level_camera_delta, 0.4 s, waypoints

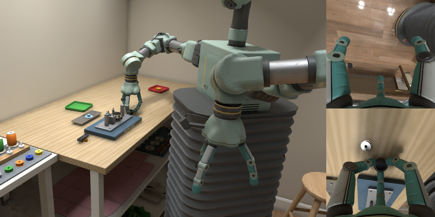R -130 532 1372, 0 100 0, 75 0 -67, 29, tips 0 -22 146, 19 11 146, -20 11 146. L 152 379 596, 0 100 0, -29 0 96, 142, tips 0 82 147, 71 -41 147, -71 -41 147. Base. Camera 555, 2 35 94, 100 -6 0

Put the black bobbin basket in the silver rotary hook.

R495430482500485501485t500506498i494496497m507496497 L500500500 B500500500
